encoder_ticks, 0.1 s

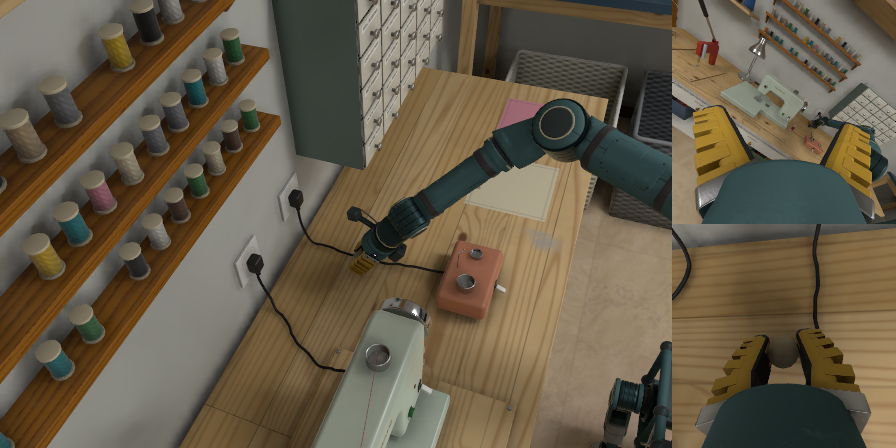R joints -53 -69 -118 75 72 -26 56, 16 -858 57, 6 -56 -82, -99 -11 0, 27. L joints 7 7 1 131 78 68 66, 432 67 506, 21 -98 -7, -88 -22 41, 87. Torso joints 192. Camera 839 -479 1172, -60 -31 -74, -39 92 -7
1440,1261,703,2901,2862,1752,2683,27,2126,2126,2057,3541,2941,2822,2795,87,192

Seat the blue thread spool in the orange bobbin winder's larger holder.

1492,1328,720,3019,2846,1721,2764,21,2126,2126,2057,3541,2941,2822,2795,87,192
